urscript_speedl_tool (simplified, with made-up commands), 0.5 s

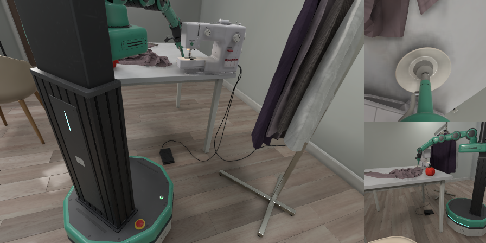R 47 377 1318, 30 93 20, 23 -27 94, 0. Camera 1119, 4 54 84, 100 -7 0

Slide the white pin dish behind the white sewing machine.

speedl(in_tool([0.001, 0.007, 0.010, 0.03, 0.00, -0.01]), a=5)
rq_move(0)
